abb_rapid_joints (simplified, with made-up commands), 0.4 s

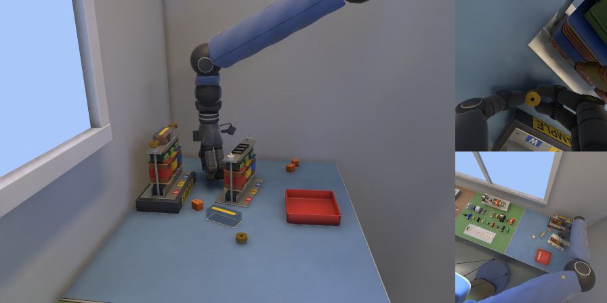R joints 82 50 -115 57 -61 12 -22, 839 -680 872, 0 0 -100, -54 84 0, 15, tips 0 -20 158, 15 18 160, -15 17 160. Torso joints 893. Base. Camera 562 317 1322, 20 -92 -34, -98 -21 -1
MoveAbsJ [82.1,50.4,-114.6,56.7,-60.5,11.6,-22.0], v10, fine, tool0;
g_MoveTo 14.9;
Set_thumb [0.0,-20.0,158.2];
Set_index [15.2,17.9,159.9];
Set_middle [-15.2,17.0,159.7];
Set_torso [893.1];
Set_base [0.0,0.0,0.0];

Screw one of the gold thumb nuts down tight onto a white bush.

MoveAbsJ [90.4,55.9,-116.0,65.6,-66.2,10.3,-24.1], v300, fine, tool0;
g_MoveTo 0.0;
Set_thumb [0.0,-16.2,156.9];
Set_index [15.2,14.1,158.6];
Set_middle [-15.2,13.1,158.7];
Set_base [-0.1,0.0,0.0];
